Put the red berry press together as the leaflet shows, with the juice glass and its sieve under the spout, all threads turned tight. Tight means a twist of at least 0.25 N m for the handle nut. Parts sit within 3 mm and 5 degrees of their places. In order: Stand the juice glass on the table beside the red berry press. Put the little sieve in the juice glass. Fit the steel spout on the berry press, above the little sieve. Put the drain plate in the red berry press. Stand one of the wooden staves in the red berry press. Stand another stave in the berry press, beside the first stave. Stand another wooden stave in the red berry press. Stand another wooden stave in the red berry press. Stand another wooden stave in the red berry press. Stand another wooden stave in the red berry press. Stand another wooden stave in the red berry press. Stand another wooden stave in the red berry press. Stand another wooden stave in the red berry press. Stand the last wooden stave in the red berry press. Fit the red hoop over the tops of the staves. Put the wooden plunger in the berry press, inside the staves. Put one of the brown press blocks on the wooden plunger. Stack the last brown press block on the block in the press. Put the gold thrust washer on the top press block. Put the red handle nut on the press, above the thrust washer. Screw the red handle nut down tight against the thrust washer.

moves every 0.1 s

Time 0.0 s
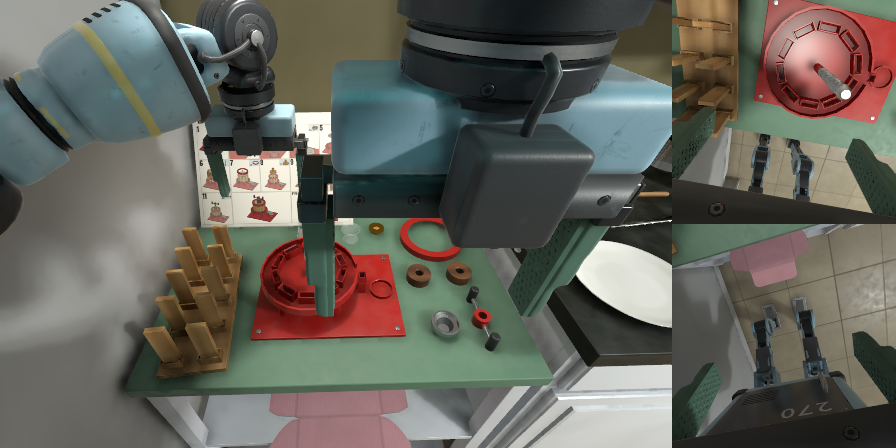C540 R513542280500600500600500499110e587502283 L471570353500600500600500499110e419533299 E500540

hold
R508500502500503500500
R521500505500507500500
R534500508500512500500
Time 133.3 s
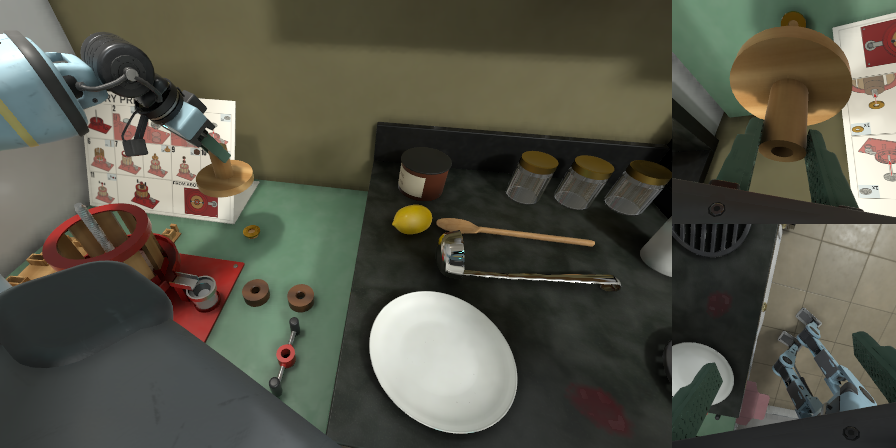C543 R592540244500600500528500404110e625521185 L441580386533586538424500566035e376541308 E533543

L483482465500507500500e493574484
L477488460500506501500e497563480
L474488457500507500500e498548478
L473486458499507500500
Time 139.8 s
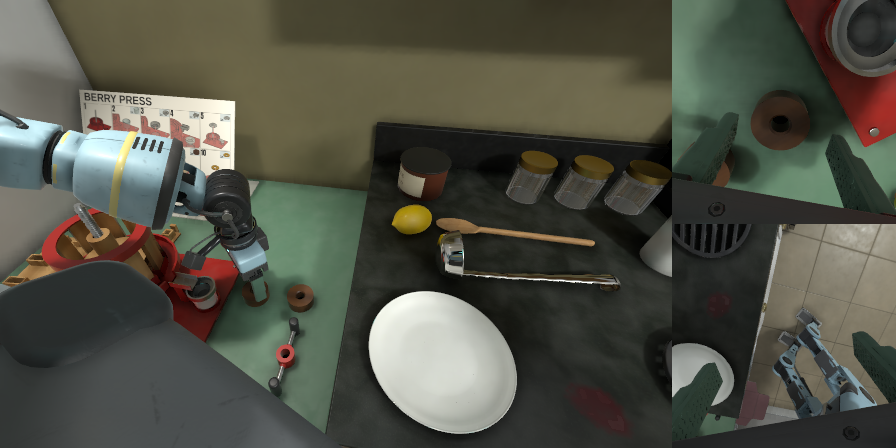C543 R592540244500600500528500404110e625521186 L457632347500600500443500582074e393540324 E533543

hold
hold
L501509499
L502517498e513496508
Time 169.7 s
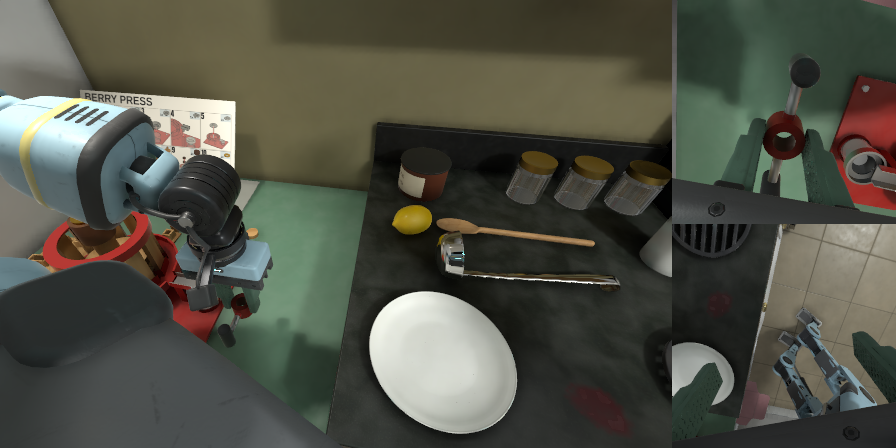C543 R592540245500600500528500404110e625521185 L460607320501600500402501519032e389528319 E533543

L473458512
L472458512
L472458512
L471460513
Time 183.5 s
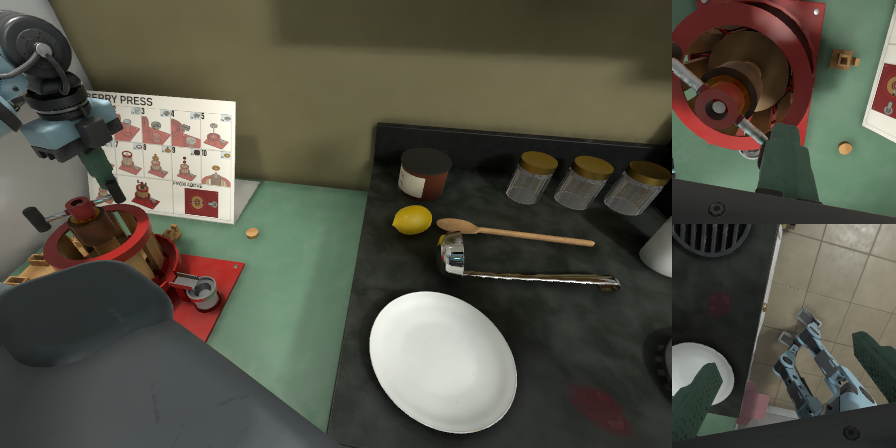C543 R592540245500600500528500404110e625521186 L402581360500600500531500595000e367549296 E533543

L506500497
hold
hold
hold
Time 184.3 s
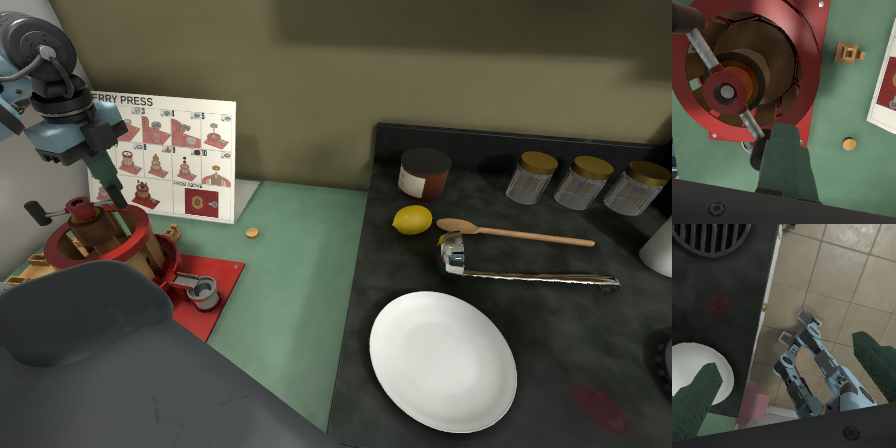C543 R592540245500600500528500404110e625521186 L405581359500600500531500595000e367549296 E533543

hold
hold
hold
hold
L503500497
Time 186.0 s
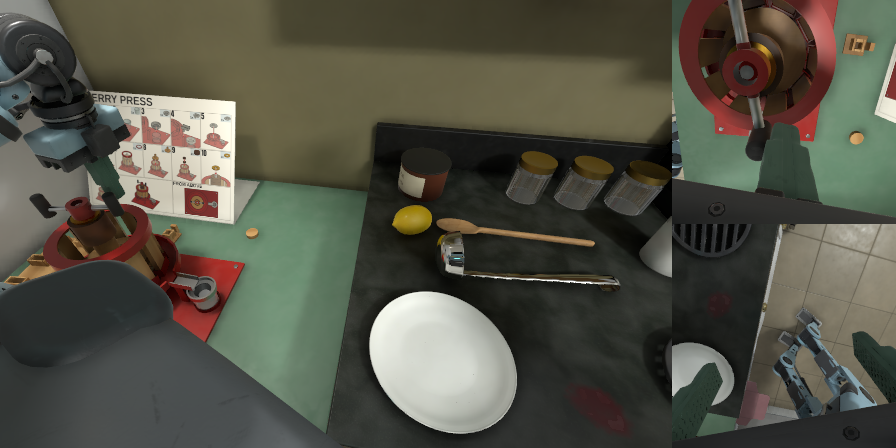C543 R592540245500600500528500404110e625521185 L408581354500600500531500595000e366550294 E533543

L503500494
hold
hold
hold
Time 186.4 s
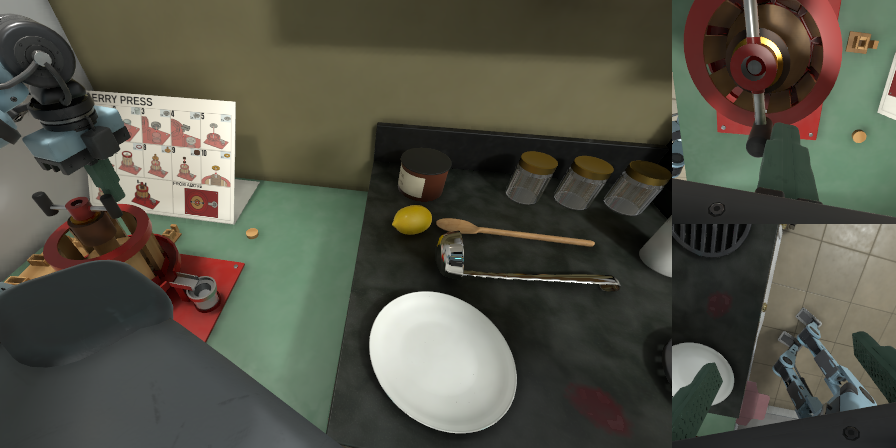C543 R592540245500600500528500404110e625521186 L409581353500600500531500595000e366550293 E533543

L501500496
L502500493
L501500494
hold
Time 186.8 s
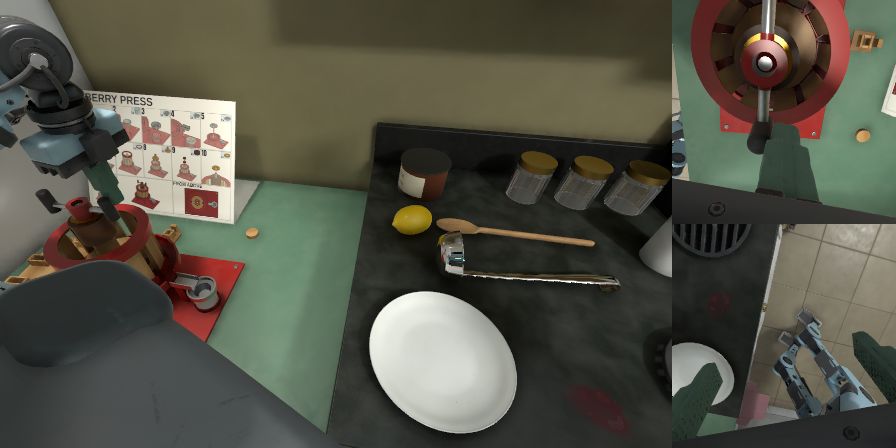C543 R592540245500600500528500404110e625521186 L409581351500600500531500595000e366551292 E533543

hold
hold
L500500488500498500500
L498500476500496500500
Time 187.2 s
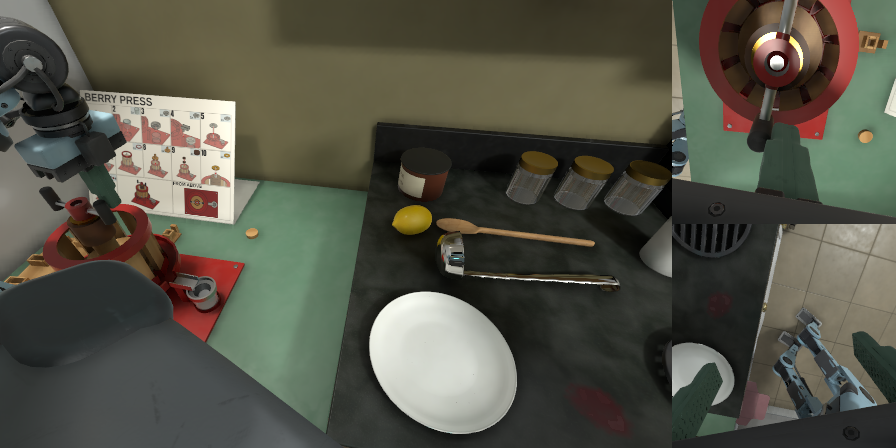C543 R592540245500600500528500404110e625521185 L409581347500600500529500596000e365551291 E533543

L492500470500495499500
L486499471500495499500e490508473
L483499478499496500500
L483500486499497500500
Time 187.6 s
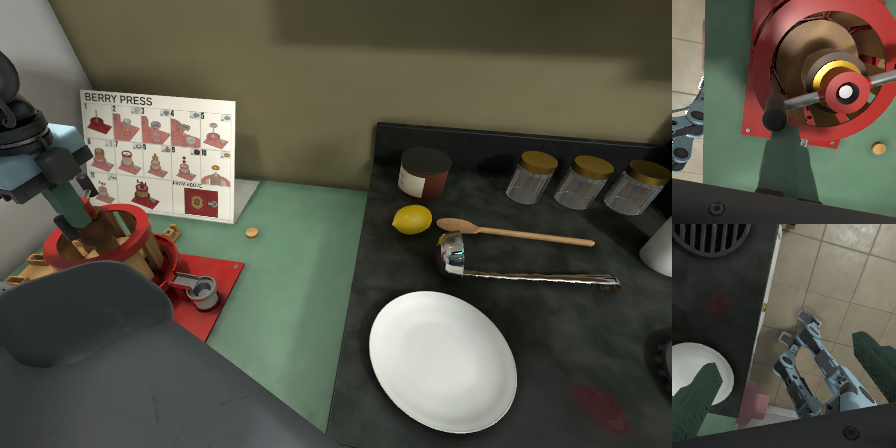C543 R592540244500600500528500404110e625521186 L402581336500600500523500597000e361555280 E533543

L485500492500497500500
L485500494500497500500
L486500496500498500500
L487500498500498500500
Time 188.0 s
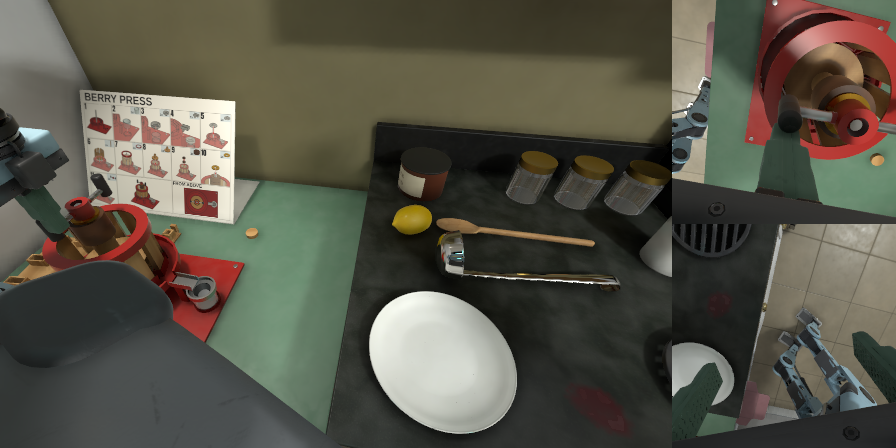C543 R592540244500600500528500404110e625521186 L396581334501600500519500598000e360557274 E533543

L492500499
hold
hold
L496500500
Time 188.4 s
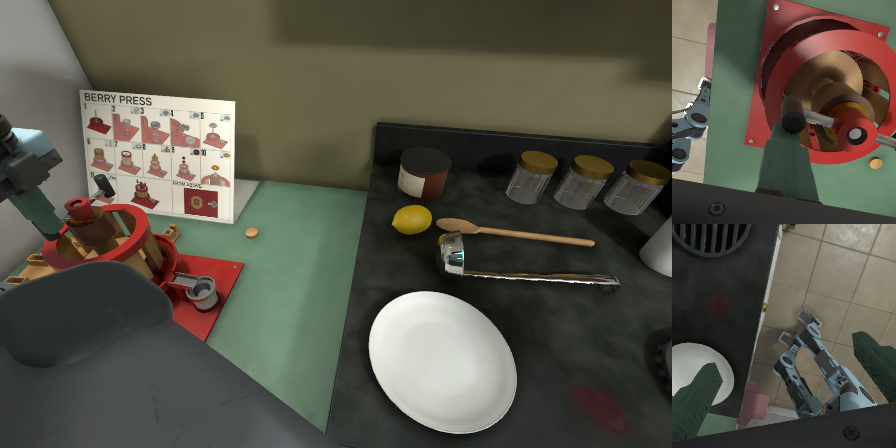C543 R592540244500600500528500404110e625521185 L395581334501600500518500598000e359558273 E533543

L494500500
L495500500
hold
hold
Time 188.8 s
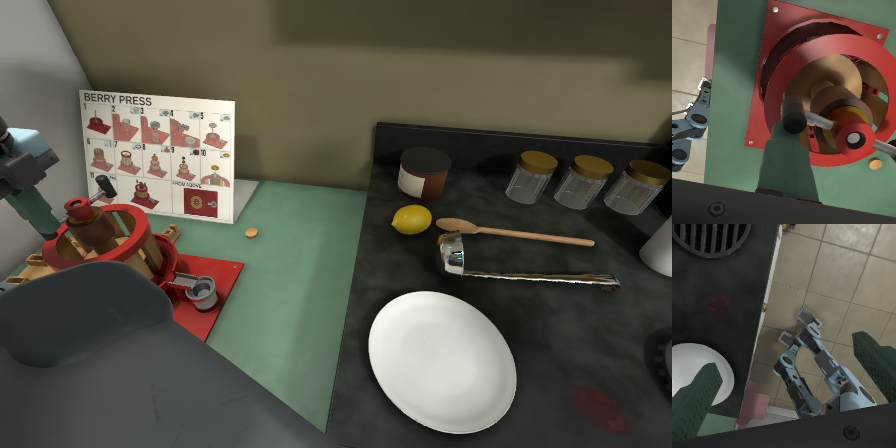C543 R592540244500600500528500404110e625521185 L394581334501600500519500598000e359558272 E533543

L502489500e499492506
L506478497500499501540e500482506
L507475482500500501540e496477491
L505478465499500500540e494481475
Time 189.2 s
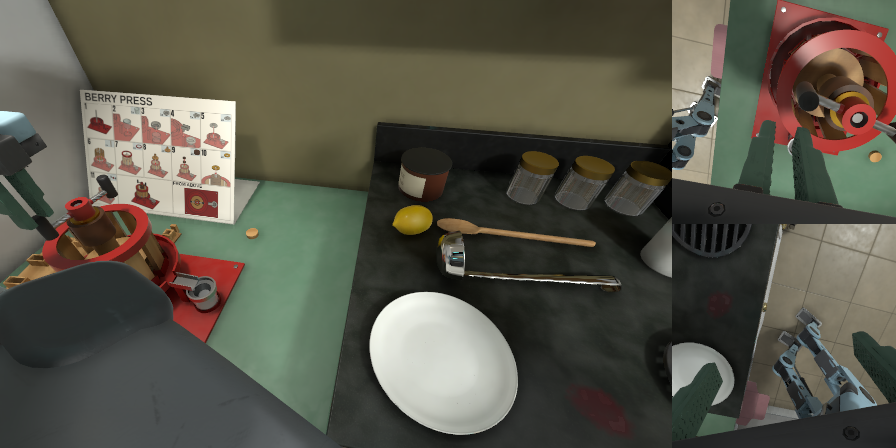C543 R592540244500600500528500404110e625520185 L396572328500600500518500598023e358551271 E533543

L503484453500500499540e494488461
L502492449500500499540e496496456
L502498455499500500535e498500460
L502499467e500500470
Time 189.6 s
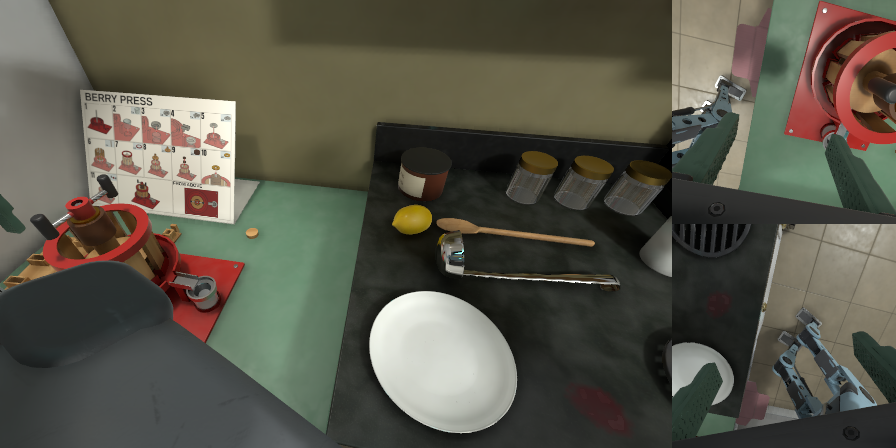C543 R592540244500600500528500404110e625521186 L397569309500600500518500598079e357549255 E533543

L502500482e500500482
L501500494
hold
hold
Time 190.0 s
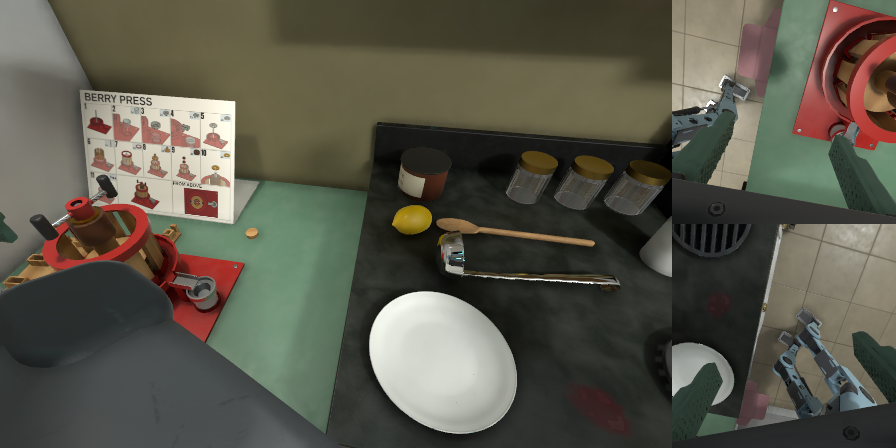C543 R592540244500600500528500404110e625521185 L397569306500600500518500598080e357549250 E533543

L499501511500500500460
L499501521500500500460
L499501526500500500460
L499501527500500500460
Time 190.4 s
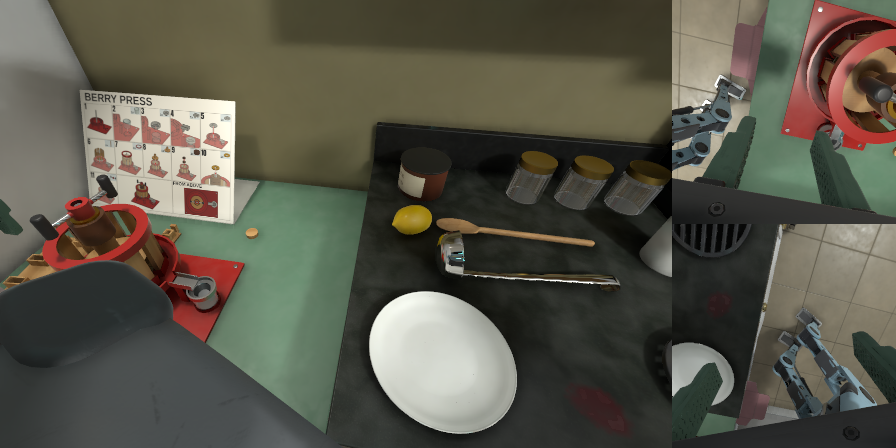C543 R592540244500600500528500404110e625521185 L397569315500600500518500598040e357547257 E533543

L499501526500500500460e501501524
L499501526501500500467e502504524
L499501526e503502523
L500502526e503500521
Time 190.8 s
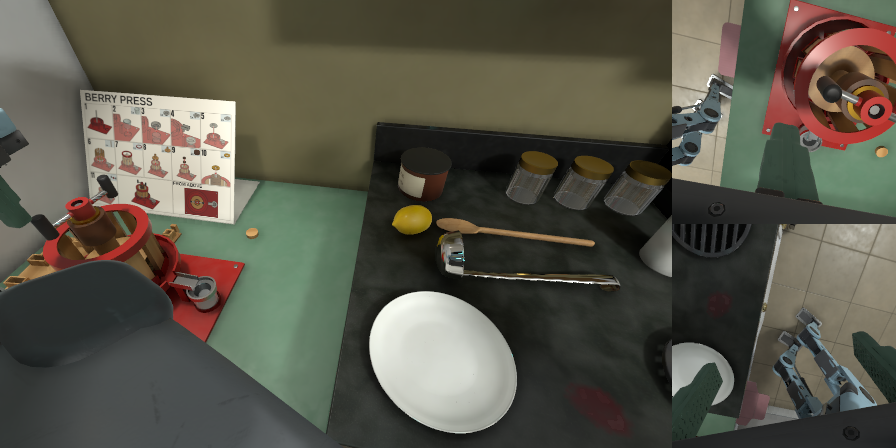C543 R592540245500600500528500404110e625521186 L396570326500600500518500598000e358548268 E533543

L500505524e504501520
L499509522e504507518
L499517513
L499524504
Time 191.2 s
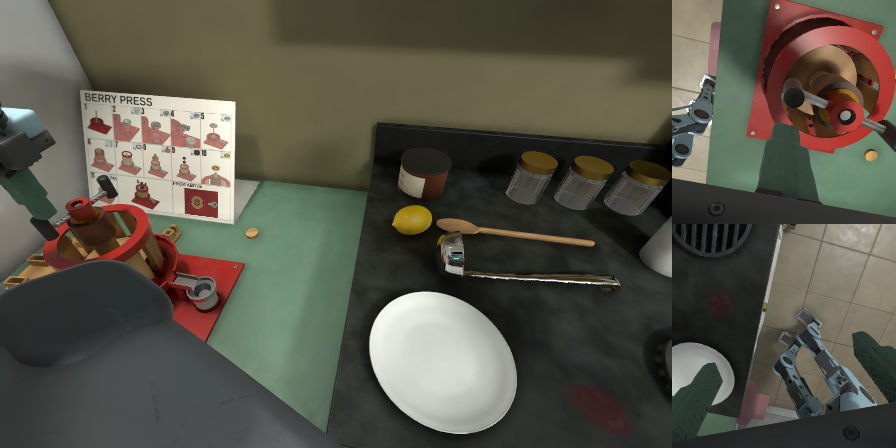C543 R592540245500600500528500404110e625521185 L396576334500600500518500598000e359550274 E533543

L496522500
L493515500
L490507500e500508495
L490502501e500509497
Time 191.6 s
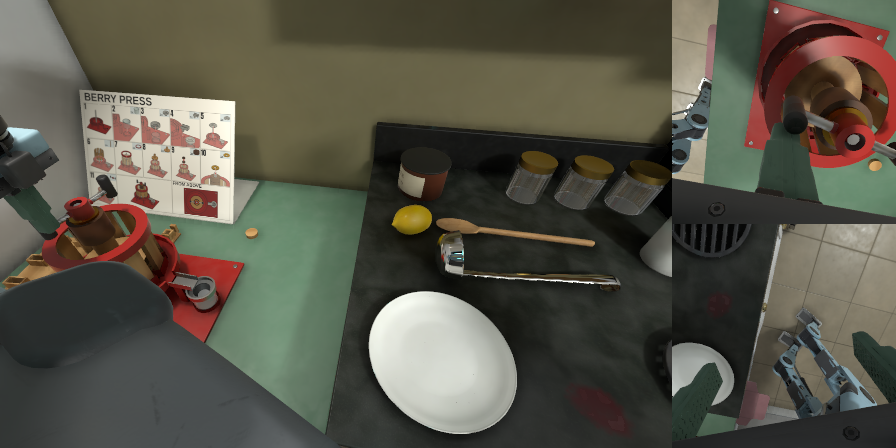C543 R592540244500600500528500404110e625520185 L393580334501600500518500598000e358551270 E533543

L492501501e500506498
hold
hold
hold
L500499500
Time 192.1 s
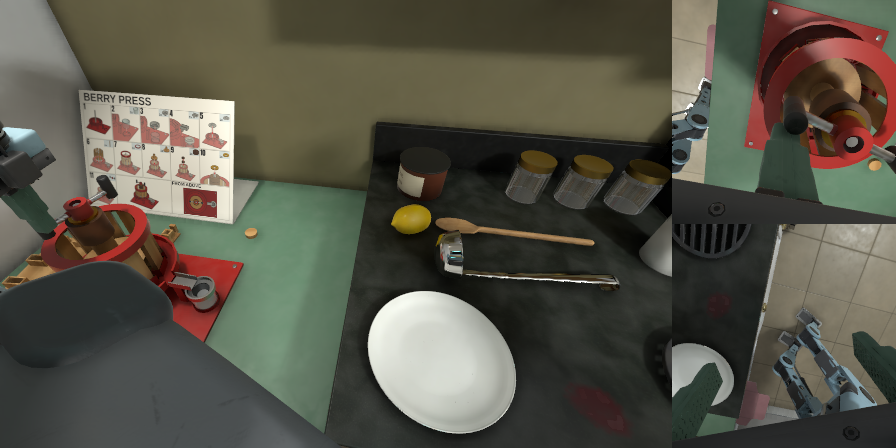C543 R592540244500600500528500404110e625521186 L393580334501600500519499598000e358553270 E533543

L504496499
L506485499
L506475496500500501540
L505475480500500501540e498490493
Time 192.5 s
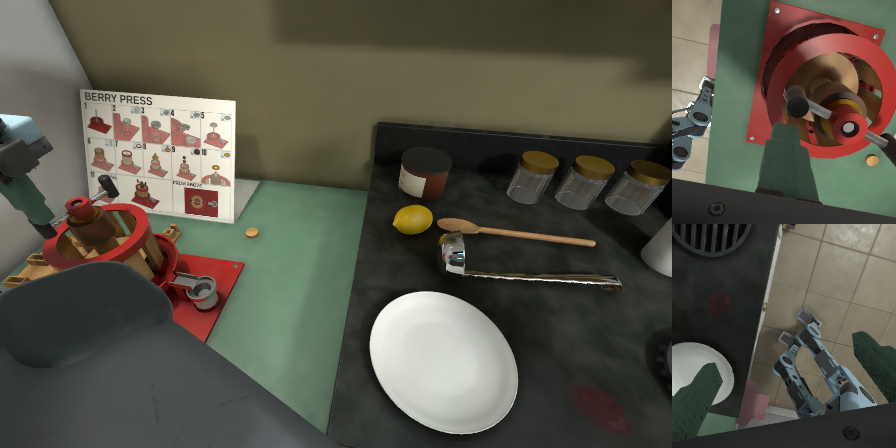C543 R592540244500600500528500404110e625521185 L395574333500600500518500598002e359552273 E533543

L504482462500500500540e495486473
L503489451499500499540e494491460
L503495450499500499540e496496456
L503498458499500500535e498499461
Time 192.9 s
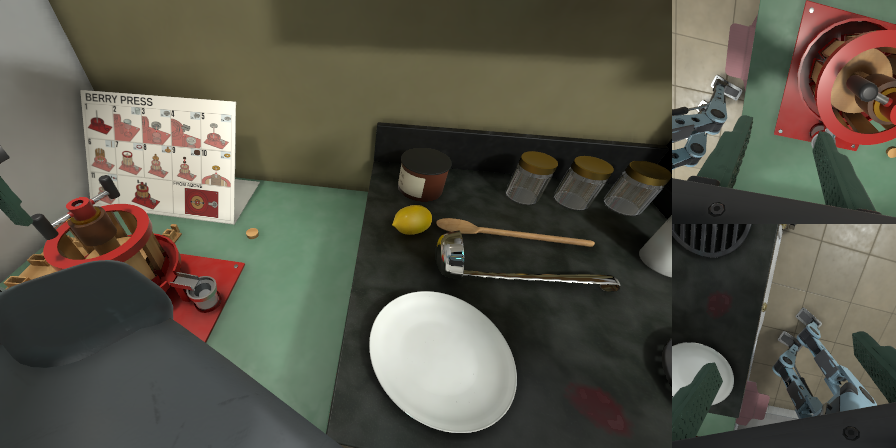C543 R592540245500600500528500404110e625521186 L396569315500600500518500598059e357549258 E533543

L503498468e500500471
L502499483e500500484
hold
hold
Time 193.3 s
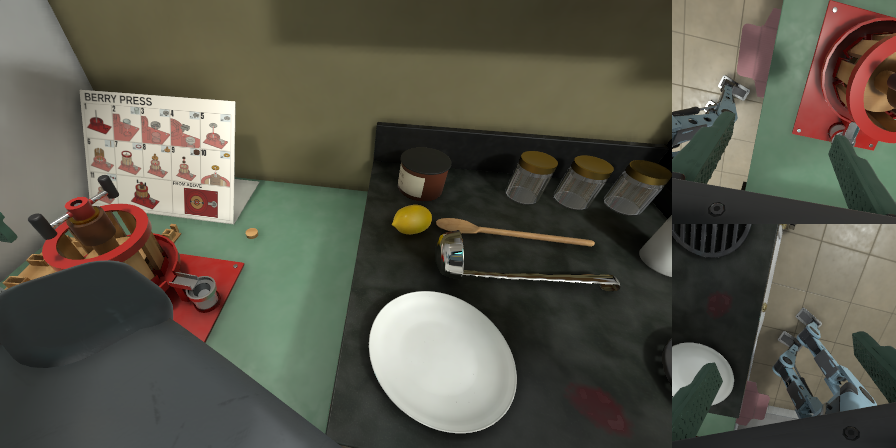C543 R592540244500600500528500404110e625521186 L397569306500600500518500598080e357549250 E533543

hold
hold
hold
hold
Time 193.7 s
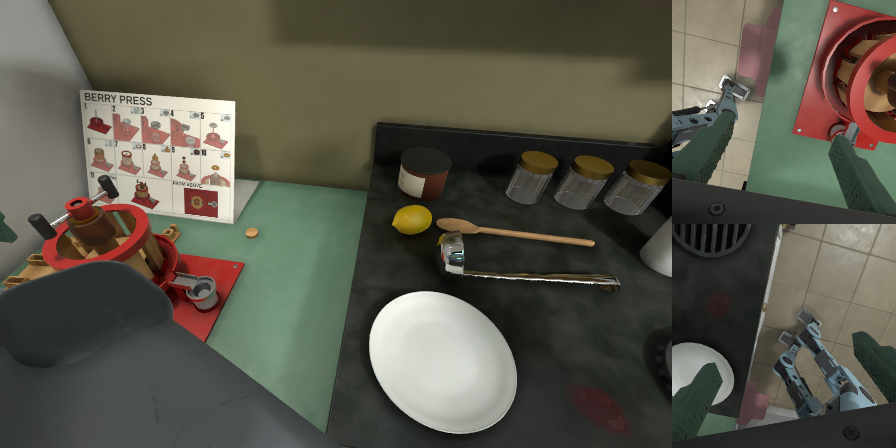C543 R592540244500600500528500404110e625521186 L397569306500600500518500598080e357549250 E533543

L500500500
hold
hold
hold
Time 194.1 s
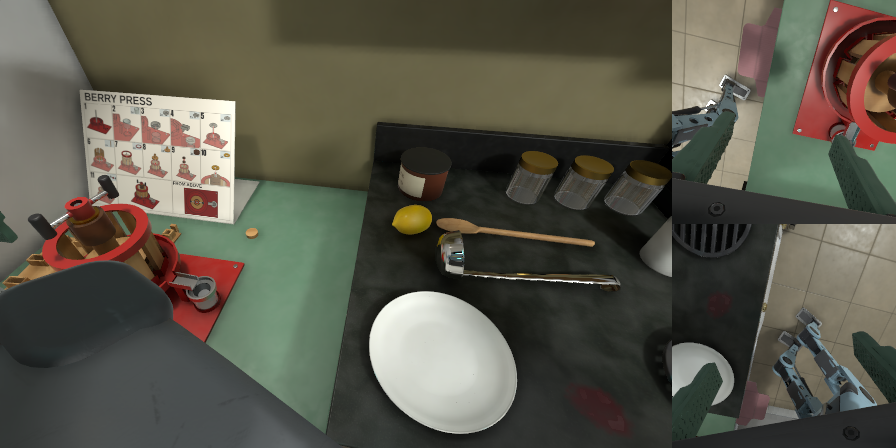C543 R592540244500600500528500404110e625521186 L397569306500600500518500598080e357549250 E533543

done
